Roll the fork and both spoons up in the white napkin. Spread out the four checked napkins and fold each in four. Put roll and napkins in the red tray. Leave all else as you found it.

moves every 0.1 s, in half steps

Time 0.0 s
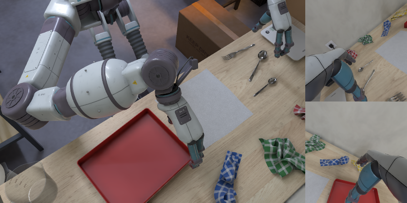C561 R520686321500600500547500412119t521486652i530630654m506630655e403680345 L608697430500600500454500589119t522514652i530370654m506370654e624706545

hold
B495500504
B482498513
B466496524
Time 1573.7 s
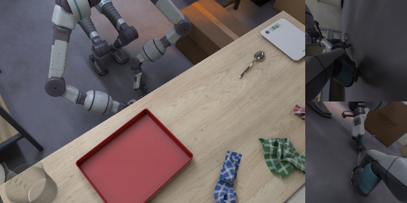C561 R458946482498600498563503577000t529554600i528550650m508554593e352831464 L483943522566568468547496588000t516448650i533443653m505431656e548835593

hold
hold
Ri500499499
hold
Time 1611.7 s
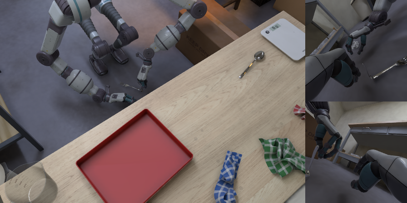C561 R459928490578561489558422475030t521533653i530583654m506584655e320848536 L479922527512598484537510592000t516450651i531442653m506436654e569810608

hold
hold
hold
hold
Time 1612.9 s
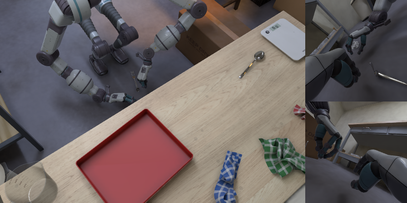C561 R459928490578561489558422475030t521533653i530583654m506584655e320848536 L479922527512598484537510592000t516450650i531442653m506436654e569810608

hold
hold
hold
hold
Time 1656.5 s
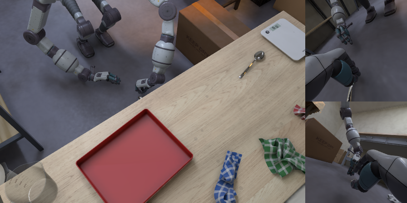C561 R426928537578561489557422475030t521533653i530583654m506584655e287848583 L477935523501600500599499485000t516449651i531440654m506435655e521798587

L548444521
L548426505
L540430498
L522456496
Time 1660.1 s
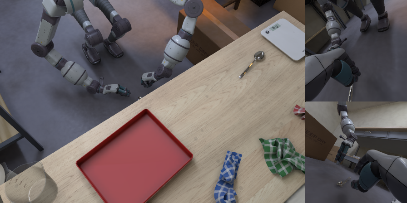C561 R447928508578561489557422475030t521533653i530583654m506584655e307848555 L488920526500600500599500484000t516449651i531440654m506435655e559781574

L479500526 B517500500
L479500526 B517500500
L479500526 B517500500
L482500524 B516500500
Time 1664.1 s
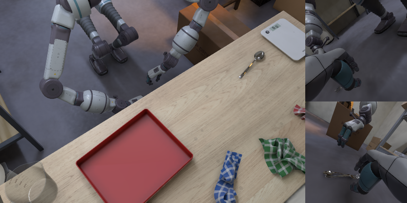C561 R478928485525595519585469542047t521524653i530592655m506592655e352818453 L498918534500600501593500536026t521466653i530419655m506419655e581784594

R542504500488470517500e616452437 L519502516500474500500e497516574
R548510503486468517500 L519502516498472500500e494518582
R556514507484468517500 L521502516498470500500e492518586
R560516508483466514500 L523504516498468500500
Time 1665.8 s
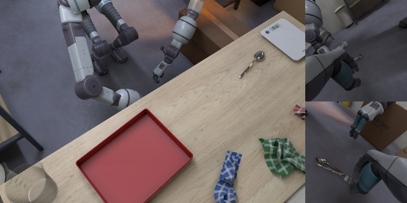C561 R501936487500600500559500581047t521524653i530592655m506592655e410805442 L507919540500600500567500574026t521466653i530419655m506419655e575793632

hold
hold
R500516500500496500500
R500530500500494500500
R500538502500494500500
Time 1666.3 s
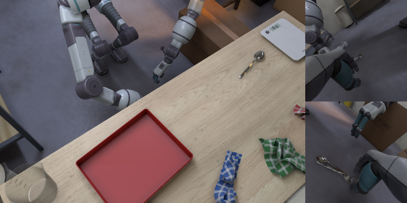C561 R501939487500600500557500582047t521524653i530592655m506592655e410808444 L507919540500600500567500574026t521466653i530419655m506419655e575793632

R502534498500496500500
R500522500
hold
R500500500
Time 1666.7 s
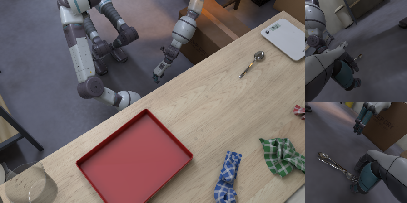C561 R501943487500600501556499583047t521524653i530592655m506592655e411812447 L507919540500600500567500574026t521466653i530419655m506419655e575793632

hold
hold
hold
R500500498
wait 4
R500504500
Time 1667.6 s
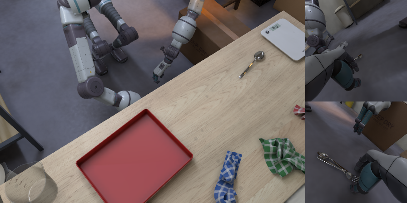C561 R501943487500600500556500583047t521524653i530592655m506592655e411812447 L507919540500600500567500574026t521466653i530419655m506419655e575793632

R500508500
R500512500
R502510500
R502508500
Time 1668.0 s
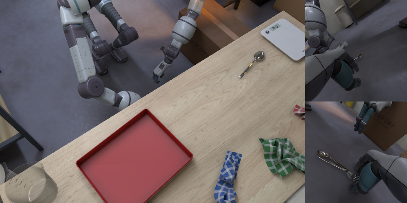C561 R501945487500600500556500583047t521524653i530592655m506592655e411814449 L507919540500600500567500574026t521466653i530419655m506419655e575793632

R500506500
R500500500
hold
R500500500
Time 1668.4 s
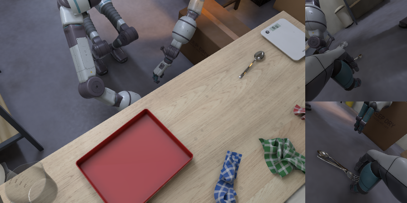C561 R502946487500600500556500583048t521524653i530592655m506592655e411814449 L507919540500600500567500574026t521466653i530419655m506419655e575793632

hold
hold
hold
R500500500498498500500t500504500i500499500m500498500
Rt500507500i500495500m500494500
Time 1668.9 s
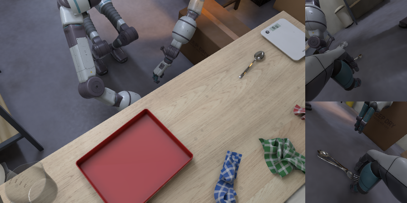C561 R501946487500600499555500583045t521526653i530591655m506591655e411813449 L507919540500600500567500574026t521466653i530419655m506419655e575793632

R500498500t500510500i500492500m500491500
Rt500511500i500490500m500490500
Rt500510500i500489500m500489500
Rt500504500i500495500m500494500
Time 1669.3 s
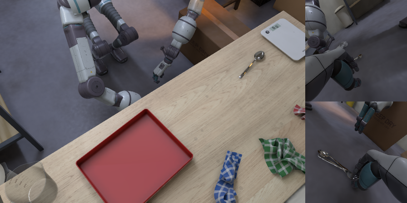C561 R501945487500600499555500583020t521539653i530579655m506578655e411813448 L507919540500600500567500574026t521466653i530419655m506419655e575793632

Rt500503500i500495500m500495500
Rt500502499m500498499
Rt501506498i500496499m500497499
hold
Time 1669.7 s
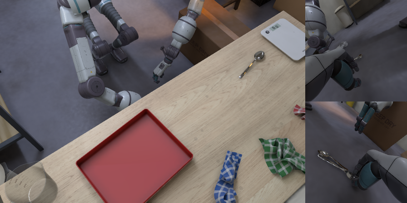C561 R501945487500600499555500583014t522541653i530575654m506576654e411813448 L507919540500600500567500574026t521466653i530419655m506419655e575793632

Rt500505499i500497499m500497499
Rm500498499
hold
Rt500503500i500499500
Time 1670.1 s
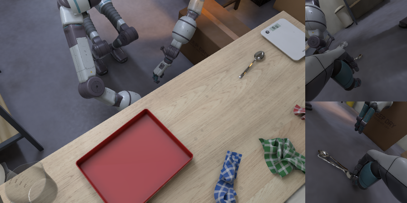C561 R501945487500600499555500583009t522544652i530573653m506574654e411813448 L507919540500600500567500574026t521466653i530419655m506419655e575793632

Rt500502500
Rm500498500
Rt500501500
Rt499500500i500501500
Rt499499500i500501501
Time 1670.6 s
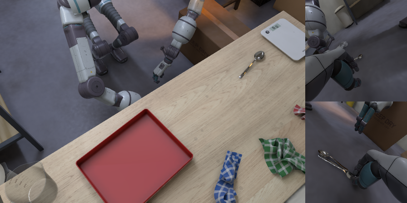C561 R501945487500600499555501583008t522545653i530572654m506574654e411813448 L507919540500600500567500574026t521466653i530419655m506419655e575793632

R498502498m500499500
R495502493500502500500i500501500
R491502485500504500500t500499500
R486502479500508500500i500501500
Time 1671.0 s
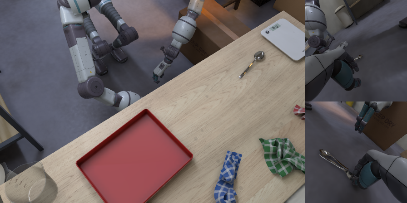C561 R500945485500600499556501583009t522544652i530573654m506574655e410813448 L507919540500600500567500574026t521466653i530419655m506419655e575793632

R482500474500510500500t500498501
R481500470500510500500
R481502468500508500500t500498501m500501500
R481502470502508500500
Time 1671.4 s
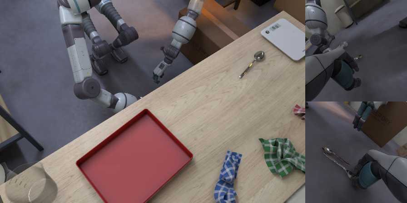C561 R497945480500600499561501579010t522544653i530574654m506574655e405812446 L507919540500600500567500574026t521466653i530419655m506419655e575793632

R481502472500510500500m500499500
R486502479500508500500
R489500485500504500500
hold
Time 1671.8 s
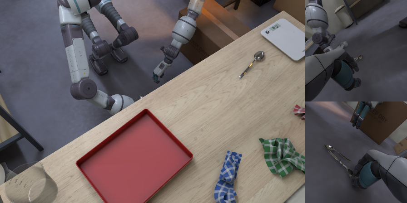C561 R494945475500600500566500576011t522543653i530574654m506574655e401812445 L507919540500600500567500574026t521466653i530419655m506419655e575793632

hold
hold
Rt499499500m500502500
R500500500t499498500i500501500m500503500
Rt499495500i500504500m500505500
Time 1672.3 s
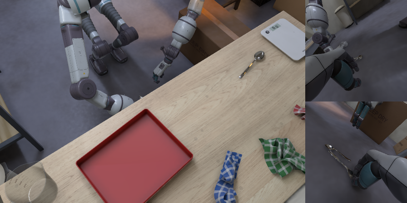C561 R493945475500600500566500575013t522542653i530574654m506575655e401811445 L507919540500600500567500574026t521466653i530419655m506419655e575793632

Rt500493500i500507500m500507500
Rt500493500i500507500m500506500
R500498500t500496500
hold
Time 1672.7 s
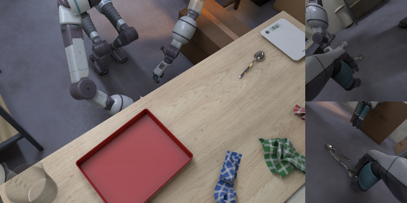C561 R493945475500600500566500575026t521535653i530581654m506582655e400811445 L507919540500600500567500574026t521466653i530419655m506419655e575793632

hold
hold
R495484508500510500500t500502500i500498500m500498500
R488468517500522500500t500505499i500499500
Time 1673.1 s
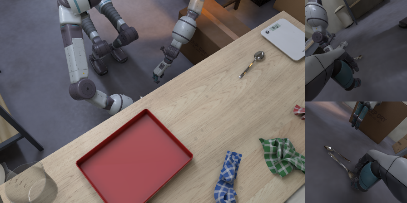C561 R493944475500600500568501574027t521534653i530582654m506582655e400810444 L507919540500600500567500574026t521466653i530419655m506419655e575793632

R479472528500530500500t500501500
R472490540500530500500i500499500
R467500551500528498500
R467502551502524498500
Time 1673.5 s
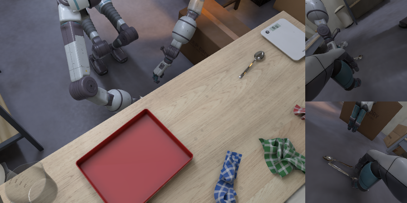C561 R488941483500600499582500558024t521536653i530581654m506580655e405797437 L507919540500600500567500574026t521466653i530419655m506419655e575793632

R470512541502514500500
R477524530e533500509
R486520517e511514509
Re504508504
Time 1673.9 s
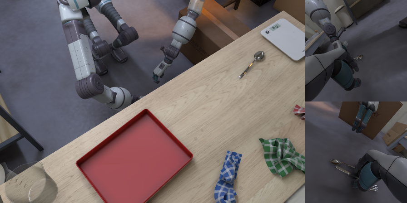C561 R483944490500600500585500552024t521536653i530580654m506580655e414794438 L507919540500600500567500574026t521466653i530419655m506419655e575793632

Re500500500
R502500500e500500500
Re500500500
Re500500500
Re500500500
Re500500500
Re500500500
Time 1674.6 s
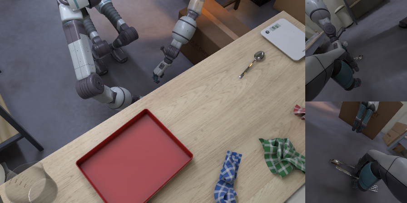C561 R483944490500600500585500552024t521536653i530580654m506580655e415794438 L507919540500600500567500574026t521466653i530419655m506419655e575793632

R500504500t500503500i500498500m500496500
R500508500t500505500i500496500m500495500
R500510500
Rt500501500i501500500m500499500
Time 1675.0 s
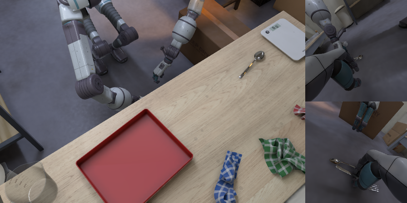C561 R483945490500600500585500553016t521540653i530577654m506576655e414795439 L507919540500600500567500574026t521466653i530419655m506419655e575793632

Rt501506498i500497499m500497499
Rt500501500i500498500m500499500
Rt500503500m500499500
Rt500506498i500497499m500498499
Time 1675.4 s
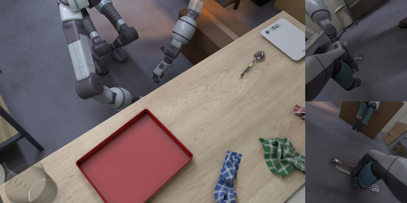C561 R483945490500600500585500553011t522543653i530575654m506574654e414796439 L507919540500600500567500574026t521466653i530419655m506419655e575793632

Rt500498500i500500501m500501500
Rt500500501i500498501m500497500
Rt500499502i500497501m500496501
Rt500503501i500494500
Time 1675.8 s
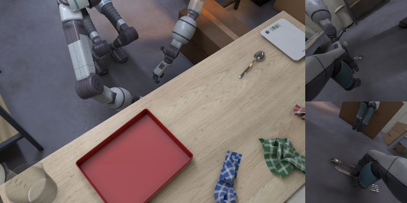C561 R483945490500600500585500552007t521544653i530572655m506571655e414796439 L507919540500600500567500574026t521466653i530419655m506419655e575793632

Rt500505500i500493500m500495500
Rt500506500i500493500m500499500
Rt500505499i500497499m500498499
Rt501510496i500494497m500496498
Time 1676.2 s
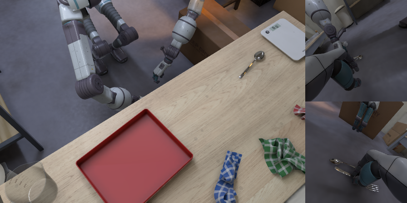C561 R483945490500600500585500552003t521545654i530568656m506570655e414795439 L507919540500600500567500574026t521466653i530419655m506419655e575793632

Rt501510496
Rt501511496i500493497m501494498
Rt500507499i499495499m501496499
Rt500507499
hold
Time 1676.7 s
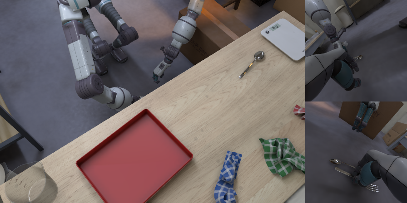C561 R483945490500600500585500553000t521547654i529566655m506568655e414795438 L507919540500600500567500574026t521466653i530419655m506419655e575793632

hold
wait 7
R500496500
R500488500500502500500
R500480500t501507498m500496499e519472494
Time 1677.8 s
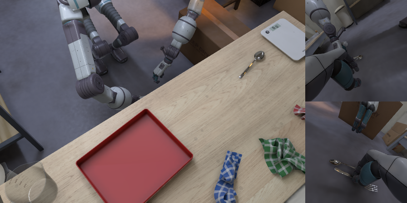C561 R483943490500600500586500552000t521550653i529565655m506566654e415793438 L507919540500600500567500574026t521466653i530419655m506419655e575793632

R500474500i500496498e517470492
R500474500500500502500t501506498m500498499e509472491
R500480498t501507497i500495498e503478492
R498490500t501508497i500494498e500488496
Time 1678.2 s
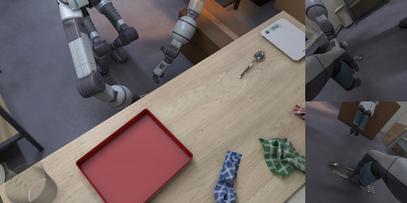C561 R483939490500600500586500552000t521551652i530565654m506564653e417788436 L507919540500600500567500574026t521466653i530419655m506419655e575793632

Rt501508498m500499500e498494498
Rt501509498i500493498
Rt501507498i500494498
Rt501502499i500497499m500501500
Rt500501499i500498499m499500500
hold
Rt500495501i500508502m500497497
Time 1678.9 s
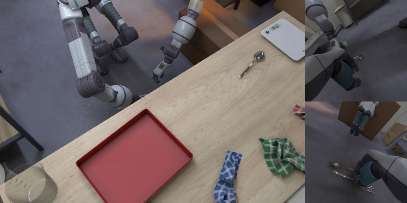C561 R483938490500600500586500552000t521550653i530565654m505564654e417788436 L507919540500600500567500574026t521466653i530419655m506419655e575793632

Rt499475504i499523505m502488482
Rt499459503i496543503m503485459
Rt501449499i495551497m502494450
Rt502463497i494535495m501503462
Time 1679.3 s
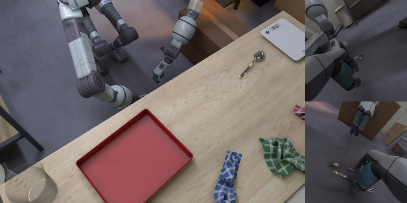C561 R483938490500600500586500552047t520511656i527608658m508548611e417788436 L507919540500600500567500574026t521466653i530419655m506419655e575793632

Rt502478496i495521494
Rt500489497m500503494
hold
Ri499501500
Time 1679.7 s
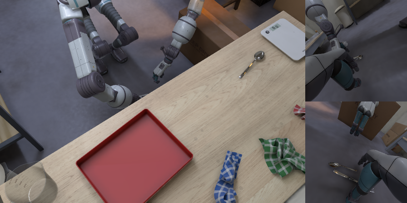C561 R483938490500600500586500552084t522488652i522629652m508554593e417788436 L507919540500600500567500574026t521466653i530419655m506419655e575793632

Li499499500
Ri500500501 Lt500506502i499491502m500505496
Lt500521503i497475503m501520481
Lt500534501i494463500m502527458
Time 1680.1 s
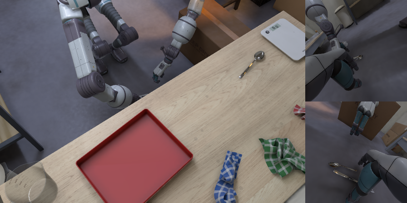C561 R483938490500600500586500552085t521487652i522629653m508554593e417788436 L507919540500600500567500574035t521473655i529408658m506428647e575793632

Lt501536498i493466496m502520452
Lt501528496i495477495m501504465
Lt500516497m501500482
Lm501499492
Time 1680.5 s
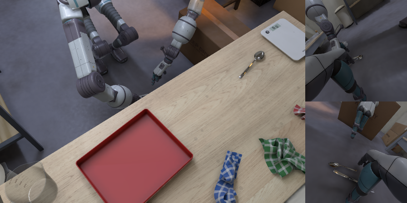C561 R483938490500600500586500552084t521487652i522628653m508554593e417788436 L507919540500600500567500574083t522512652i522372653m508445597e575793632

hold
Lm500500498
hold
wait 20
Rt500505501i500499500 Lt500495501
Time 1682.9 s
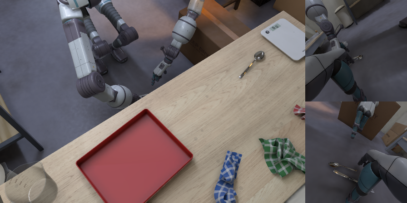C561 R483938490500600500586500552084t521487652i522628653m508554593e417788436 L507919540500600500567500574085t521514652i522371653m509446593e575793632

Rt500509501i500496501 L500502498t500491501i499503501e493510505
R502502500t500511501i500494501 Lt500489501i499507502e493510509
Rt500511501i500494500 L498502498t500489501i500510502
R500502498t500511500i500494499 L498502496t500489500i500511501e493510507
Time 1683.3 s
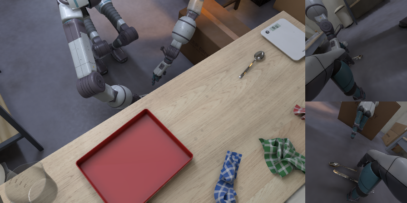C561 R483939490500600500586500552066t522499653i522616657m508554593e417788436 L507920540500600500567500574069t521502653i521378655m509446593e574795633

R500504498t500511500i499496498 L499504494t500489500i500510500e491514509
R500504500500498500500t500510499 L498504498500498500500t500490499i500509499e491512509
R500504500t500510495i499497499 L498504496t500490495i500509500e491512507
Rt501511487i500494500 L498504496t502489487i500510495e491512507
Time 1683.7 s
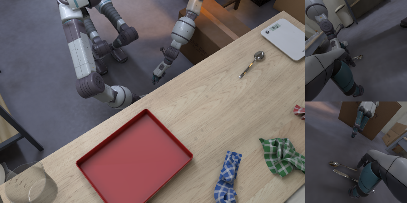C561 R483939489499600500585500552050t522512652i521611655m508554593e416789436 L507920539500600500567500574049t522488652i522391655m509446593e572797634

R500504500500498500500t502511483i500491496 L499504494t503489483i501510490e491514507
R502506500t502507486i501489490 L499504494t502493486i502510485e491514507
Rt501506492i502490485 L498504496t501494492i503508485e491512505
R500504498t500507497i503491485 L498504496500498500500t500493497i502509491
